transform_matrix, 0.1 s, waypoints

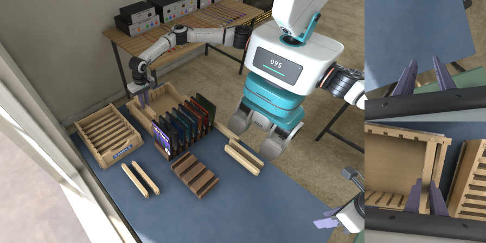R 538 -442 897, 0 -4 -100, 100 -2 0, 17. L 478 437 1008, -3 -13 -99, -98 22 0, 38. Base. Camera 917 279 1693, -43 -48 -77, -74 68 -1
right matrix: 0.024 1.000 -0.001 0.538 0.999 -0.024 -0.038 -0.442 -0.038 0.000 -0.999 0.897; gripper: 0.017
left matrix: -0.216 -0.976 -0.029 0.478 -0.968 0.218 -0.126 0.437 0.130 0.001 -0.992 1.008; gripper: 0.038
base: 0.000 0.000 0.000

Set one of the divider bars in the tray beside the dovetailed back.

right matrix: 0.024 1.000 -0.001 0.539 0.999 -0.024 -0.038 -0.440 -0.038 0.000 -0.999 0.886; gripper: 0.000
left matrix: -0.216 -0.976 -0.029 0.478 -0.968 0.218 -0.126 0.437 0.130 0.000 -0.992 1.009
